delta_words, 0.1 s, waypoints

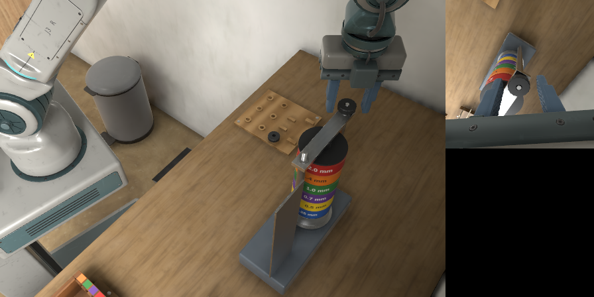R 177 507 474, 0 100 0, 100 0 -7, 46. Base. Camera 822, -4 79 61, 100 5 0

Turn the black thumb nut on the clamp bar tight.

R left 1 away 1 ccw 2 B500500500
